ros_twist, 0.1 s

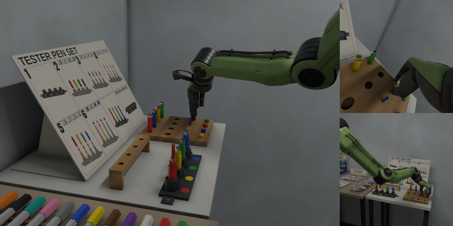R 514 -567 888, 2 -5 -100, 36 -93 5, 8, tips 15 30 125, 15 63 125, 7 43 74, -10 40 66. Camera 269 366 1208, 31 -90 -31, -94 -34 3

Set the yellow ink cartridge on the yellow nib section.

twist: {linear: {x: -0.001, y: 0.002, z: 0.006}, angular: {x: 0.00, y: 0.00, z: 0.00}}
gripper: {position: 0.006}
thumb: {thumb_x: 0.000, thumb_y: 0.030, thumb_z: 0.000}
index: {index_x: 0.001, index_y: -0.022, index_z: 0.000}
middle: {middle_x: 0.000, middle_y: 0.000, middle_z: 0.000}
ring: {ring_x: 0.000, ring_y: 0.000, ring_z: 0.000}
